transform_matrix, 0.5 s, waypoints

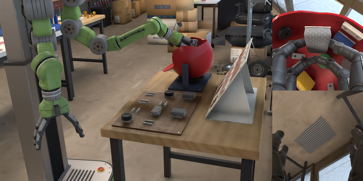R 260 -550 95, 0 0 -100, 78 63 0, 126, tips 18 -74 147, 18 74 147, -18 74 147, -18 -74 147. L 671 318 184, 75 36 -55, 52 -84 16, 37, tips 19 26 146, 18 -27 146, -18 -5 140, -18 5 140. Base. Camera 730 -1446 629, -20 91 -36, 98 19 -6
right matrix: -0.628 0.778 0.001 0.260 0.778 0.628 0.002 -0.550 0.001 0.002 -1.000 0.095; gripper: 0.126; thumb: 0.018 -0.074 0.147; index: 0.018 0.074 0.147; middle: -0.018 0.074 0.147; ring: -0.018 -0.074 0.147
left matrix: 0.410 0.516 0.752 0.671 0.405 -0.842 0.357 0.318 0.817 0.158 -0.554 0.184; gripper: 0.037; thumb: 0.019 0.026 0.146; index: 0.018 -0.027 0.146; middle: -0.018 -0.005 0.140; ring: -0.018 0.005 0.140
base: 0.000 0.000 0.000

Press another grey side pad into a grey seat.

right matrix: -0.628 0.778 0.001 0.260 0.778 0.628 0.002 -0.550 0.000 0.002 -1.000 0.095
left matrix: 0.265 0.619 0.740 0.709 0.680 -0.664 0.312 0.318 0.684 0.420 -0.596 0.116; gripper: 0.022; thumb: 0.019 -0.008 0.131; index: 0.018 0.020 0.122; middle: -0.018 0.017 0.127; ring: -0.018 -0.017 0.127
